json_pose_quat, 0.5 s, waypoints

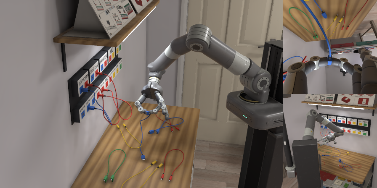R 566 -164 1030, 46 67 -58, -76 63 13, 5, tips 0 -16 157, 30 97 176, 0 12 160, -30 95 176. Base. Camera 1164 1232 1852, -34 -84 -42, -93 37 1
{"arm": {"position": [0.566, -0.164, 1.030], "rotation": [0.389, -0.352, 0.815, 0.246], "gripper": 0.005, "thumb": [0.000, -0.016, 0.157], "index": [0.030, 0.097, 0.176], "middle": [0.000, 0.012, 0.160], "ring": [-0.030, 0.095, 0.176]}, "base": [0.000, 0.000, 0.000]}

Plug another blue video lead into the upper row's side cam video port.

{"arm": {"position": [0.572, -0.181, 1.150], "rotation": [0.505, -0.264, 0.774, 0.277], "gripper": 0.000, "thumb": [0.000, 0.003, 0.146], "index": [0.030, 0.096, 0.176], "middle": [0.000, -0.018, 0.138]}, "base": [0.000, 0.000, -0.001]}
